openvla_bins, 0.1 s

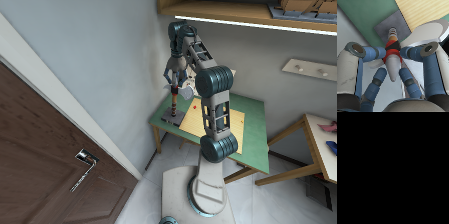R 44 -184 690, 0 64 77, -23 75 -62, 42, tips 0 -31 158, 31 0 157, 0 31 157, -31 0 158. Base. Camera 772, 0 -64 -77

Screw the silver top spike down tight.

128 128 128 128 127 127 68 128 128 128 128 128 128 128 128 128 128 128 128 128 128 128
